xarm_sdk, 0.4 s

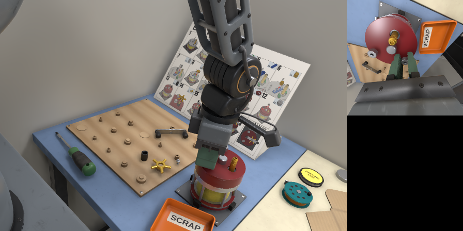R 453 -96 110, 0 0 -100, -90 -44 0, 15. Base. Camera 58 -277 455, 70 49 -52, 64 -75 15
arm.set_servo_cartesian([452.7, -96.3, 110.4, 180.0, 0.1, -63.9])
arm.set_gripper_position(139)
base.move(0.0, 0.0, 0.0)

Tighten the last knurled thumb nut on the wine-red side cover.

arm.set_servo_cartesian([453.4, -95.9, 110.2, 180.0, 0.1, -115.3])
arm.set_gripper_position(2)
base.move(0.2, 0.0, 0.0)
